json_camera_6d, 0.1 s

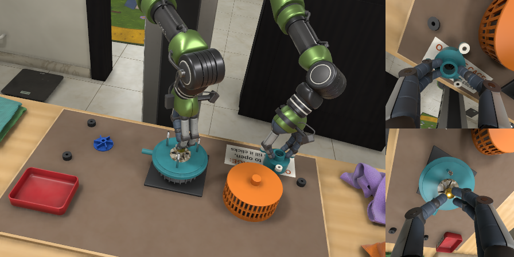R -27 28 913, -6 83 56, 42 53 -74, 9, tips 0 -13 145, 12 12 147, -12 13 147. L 235 65 996, -7 74 67, -93 19 -31, 27, tips 0 22 145, 12 -22 146, -12 -21 146. Base. Camera 740, 12 -75 -65
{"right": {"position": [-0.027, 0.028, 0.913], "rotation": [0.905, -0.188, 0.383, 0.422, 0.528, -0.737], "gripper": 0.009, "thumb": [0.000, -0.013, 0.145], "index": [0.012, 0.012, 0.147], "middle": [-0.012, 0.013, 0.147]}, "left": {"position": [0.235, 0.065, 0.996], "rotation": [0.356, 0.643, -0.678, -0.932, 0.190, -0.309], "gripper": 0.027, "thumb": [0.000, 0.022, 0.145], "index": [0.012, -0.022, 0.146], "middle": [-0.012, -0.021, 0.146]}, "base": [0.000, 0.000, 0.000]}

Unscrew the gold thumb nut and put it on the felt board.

{"right": {"position": [-0.025, 0.028, 0.913], "rotation": [0.981, 0.190, -0.046, -0.144, 0.541, -0.829], "gripper": 0.008, "thumb": [0.000, -0.014, 0.145], "index": [0.012, 0.012, 0.147], "middle": [-0.012, 0.012, 0.147]}, "left": {"position": [0.235, 0.064, 0.995], "rotation": [0.356, 0.643, -0.678, -0.932, 0.190, -0.309], "gripper": 0.011, "thumb": [0.000, 0.014, 0.142], "index": [0.012, -0.015, 0.145], "middle": [-0.012, -0.015, 0.144]}, "base": [0.000, 0.000, 0.000]}
